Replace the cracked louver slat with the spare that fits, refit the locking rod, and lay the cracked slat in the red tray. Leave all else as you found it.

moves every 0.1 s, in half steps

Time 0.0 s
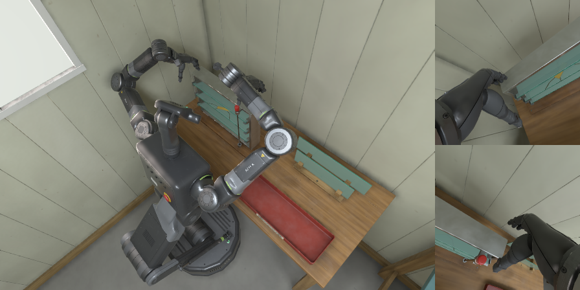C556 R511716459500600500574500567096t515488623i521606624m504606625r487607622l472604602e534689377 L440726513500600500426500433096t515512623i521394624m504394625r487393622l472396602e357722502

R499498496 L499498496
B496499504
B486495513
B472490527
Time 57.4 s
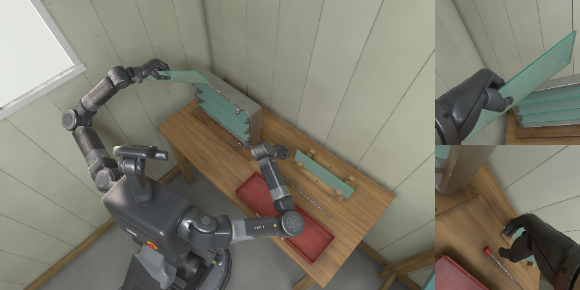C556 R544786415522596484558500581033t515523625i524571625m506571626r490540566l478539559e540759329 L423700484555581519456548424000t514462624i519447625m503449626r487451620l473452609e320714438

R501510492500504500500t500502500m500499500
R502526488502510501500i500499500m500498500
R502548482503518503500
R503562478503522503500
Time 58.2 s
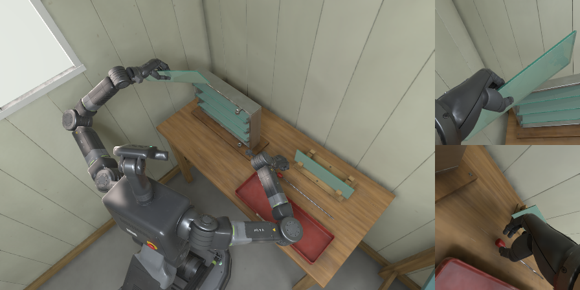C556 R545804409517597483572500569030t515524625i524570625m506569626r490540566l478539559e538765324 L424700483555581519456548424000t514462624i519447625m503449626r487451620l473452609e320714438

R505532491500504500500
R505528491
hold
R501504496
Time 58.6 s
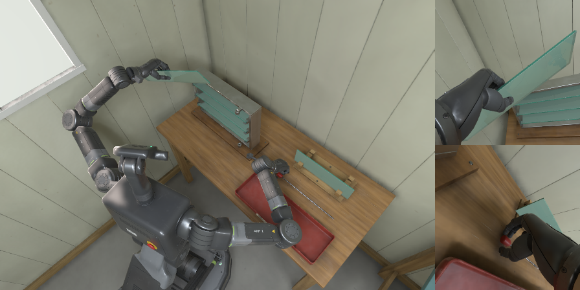C556 R546809408516597483574500568030t515524625i524570625m506569626r490540566l478539559e537767322 L424700484555581519456548424000t514462624i519447625m503449626r487451620l473452609e320714438

hold
Rt500506500i500495500m500494500
hold
Rt500506500i500495500m500494500
Rt500505500i500495500m500494500
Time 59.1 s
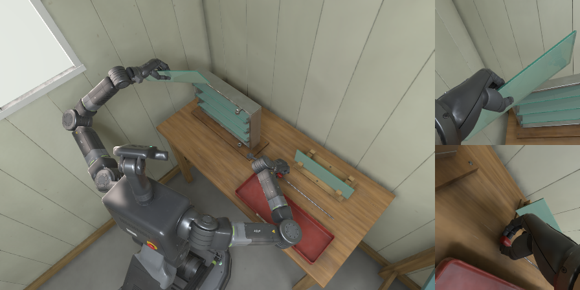C556 R546809408516597483574500568020t515529625i524565625m506564626r490540566l478539559e537767322 L423700484555581519456548424000t514462624i519447625m503449626r487451620l473452609e320714438

Rt500501500i500495500m500499500
Ri500495500
Rt500504499i500499500m500497499
Rt501512497i499497499m500493498r500500499l501500499 Lm502510494r501503498
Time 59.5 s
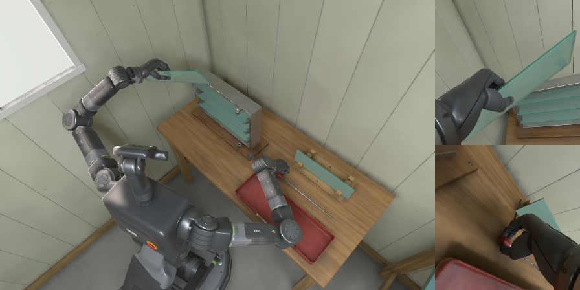C556 R546809408516597483574500568018t515529625i524562626m506563626r490540566l478539559e537767322 L423700484555581519456548424000t514462624i519447625m503449626r487451620l473452609e320714438

Rt501518494i499494497m500490496r500500497l501500497
Rt502522493i499491497m500489496
Ri499491497m499489495r500500497 Lm500512492
Rt501520493r500500497l501500498
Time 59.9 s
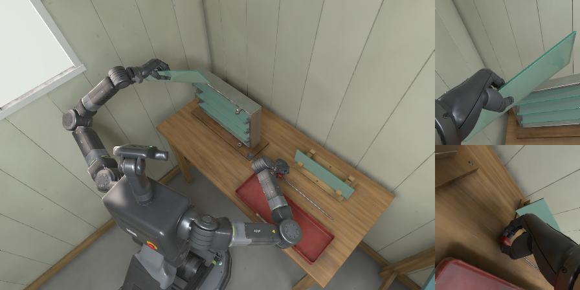C556 R546809408516597483574500568015t516532625i524562625m507563626r490540563l479539557e537767322 L424700484555581519456548424000t515463624i519447625m505450625r487452619l473452609e320714438

Rl501501498
Rr500500497l501501498 Lm503507497r501501499
Rr500500497l500500498
R499490497503500503500
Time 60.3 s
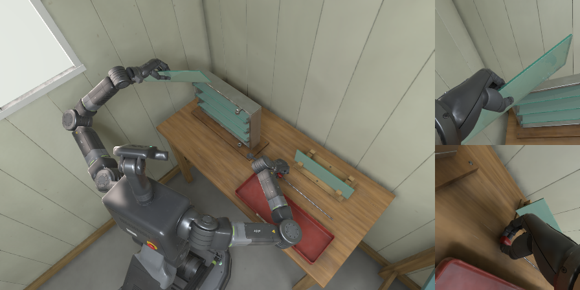C556 R546809408516597483574500568015t515532624i524562625m506562626r490540560l479540554e537767322 L423700484555581519456548424000t514463624i519447625m503450625r488452619l473452609e320714438

R499476497506500506500r500501497l500500498 Lm502510494
R501454498511500510500
R501432498517500514500
R501410498521500519500r500501499l500501499 Lm500512492
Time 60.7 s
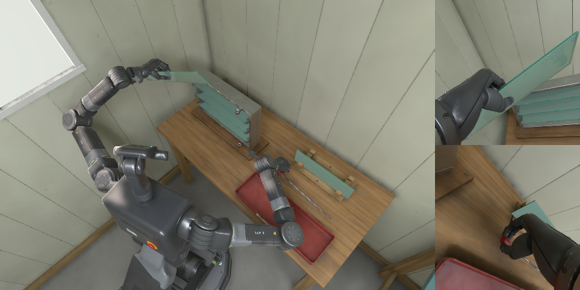C556 R546802408510599490574500568015t515532624i524562625m506562626r490541557l479540552e539764319 L424700484555581519456548424000t515463624i519447625m506449625r488451619l473452609e320714438

R501394496526500525500
R501388496527500526500e514458471 Lm500511493r500501499
R499390497527502526500r499501499l500501499e511462472 Lt501470486m503507497
R498396499527502526500e507468477
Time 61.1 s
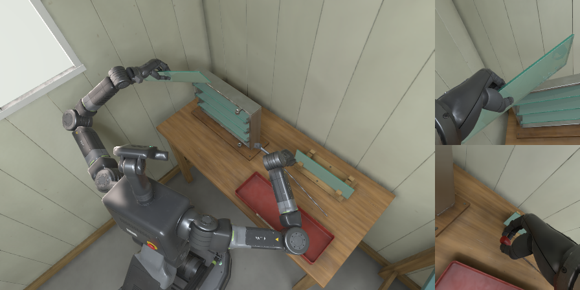C556 R545780409492599508574500567015t515532624i524562625m506562626r490542557l478541551e541757313 L424700483555581519456548424000t514463624i519447625m502450625r488452618l473452609e320714438

R497402501527500526500
R497408503529500526500 Lm502510494r500499500
R495410503529500526500
R494416504529500526500
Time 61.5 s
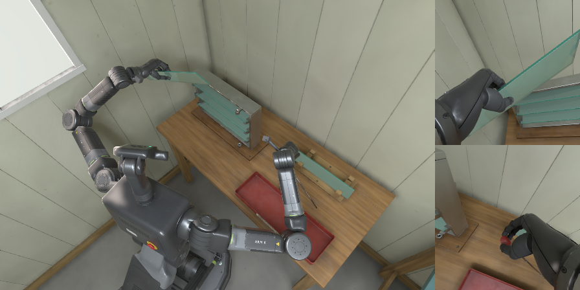C556 R544761410474592528574500567015t515532624i524562625m506562626r490542556l478542551e542752309 L424700483555581519456548424000t514463624i519447625m505449625r488450619l473452609e320714438

R492422506527500526500 Lm500512493
R491428508527500526500
R489434509529500526500 Ll504501499
R488440511529500526500 Ll500501500
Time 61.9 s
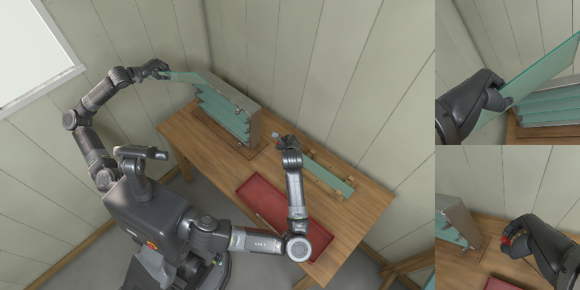C556 R541746413458579545574500567015t515532624i524562625m506562626r490542556l478542551e542752308 L424700484555581519456548424000t514463624i519447625m505449625r488450619l474452609e320714438

R486440512529500526500
R481430513524504523500 Ll501499500
R477412514520508517500 Lt499470486r500499501l500501500
R472394514513510511500
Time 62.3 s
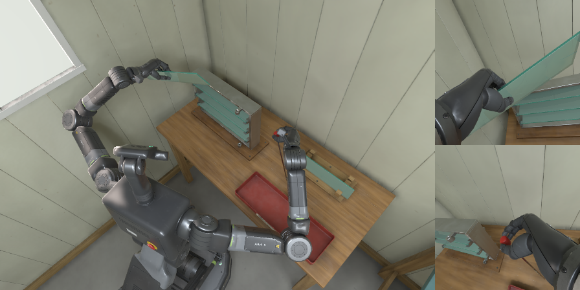C556 R537731417449562559576500565015t515532624i524562625m506562626r490542556l478542551e542752311 L424700483555581519456548424000t514463624i519447625m505449625r488449619l475451609e320714438

R470390515511510506500 Ll498500500
R468392513507512504500 Lt500470486l501501499
R469394511507512504500
R471392512507512504500
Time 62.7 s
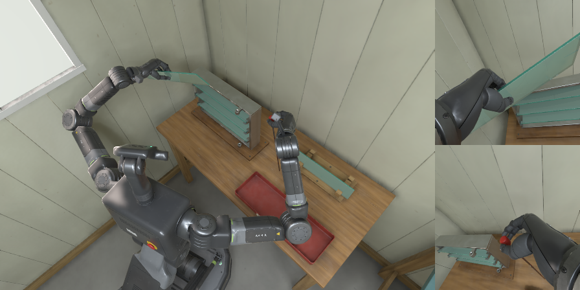C556 R532709420451556567581500559015t515532624i524562625m506562626r490542556l478542551e544744325 L424700484555581519456548424000t514463624i519447625m505449625r488449620l474452609e320714438

R473392512507512504500
R471392512507512504500 Ll500499500
R471390512509512505500
R471392512509512505500
